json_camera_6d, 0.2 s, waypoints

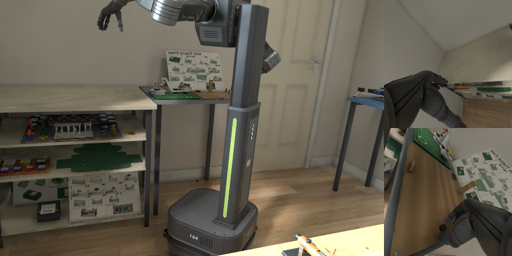R 299 -233 2161, 0 90 44, -90 -19 39, 13, tips 13 21 104, 12 58 105, 6 37 62, -9 34 56, -18 33 50. L -342 -428 1368, -6 95 29, 86 20 -46, 81, tips 13 10 103, 18 -89 104, 3 -90 105, -11 -90 102, -24 -88 86. Base. Camera 1205, 6 -96 -29
{"right": {"position": [0.299, -0.233, 2.161], "rotation": [-0.431, 0.396, -0.810, -0.902, -0.194, 0.385], "gripper": 0.013, "thumb": [0.013, 0.021, 0.104], "index": [0.012, 0.058, 0.105], "middle": [0.006, 0.037, 0.062], "ring": [-0.009, 0.034, 0.056], "little": [-0.018, 0.033, 0.050]}, "left": {"position": [-0.342, -0.428, 1.368], "rotation": [0.500, -0.222, 0.837, 0.864, 0.197, -0.464], "gripper": 0.081, "thumb": [0.013, 0.010, 0.103], "index": [0.018, -0.089, 0.104], "middle": [0.003, -0.090, 0.105], "ring": [-0.011, -0.090, 0.102], "little": [-0.024, -0.088, 0.086]}, "base": [0.000, 0.000, 0.000]}

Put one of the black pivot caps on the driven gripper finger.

{"right": {"position": [0.299, -0.230, 2.162], "rotation": [-0.432, 0.397, -0.810, -0.902, -0.193, 0.386], "gripper": 0.013, "thumb": [0.013, 0.021, 0.104], "index": [0.013, 0.057, 0.105], "middle": [0.006, 0.037, 0.063], "ring": [-0.009, 0.034, 0.055], "little": [-0.018, 0.033, 0.049]}, "left": {"position": [-0.342, -0.428, 1.368], "rotation": [0.500, -0.223, 0.837, 0.864, 0.196, -0.464], "gripper": 0.081, "thumb": [0.013, 0.010, 0.103], "index": [0.018, -0.089, 0.104], "middle": [0.003, -0.090, 0.105], "ring": [-0.011, -0.090, 0.102], "little": [-0.024, -0.088, 0.086]}, "base": [0.000, 0.000, 0.000]}
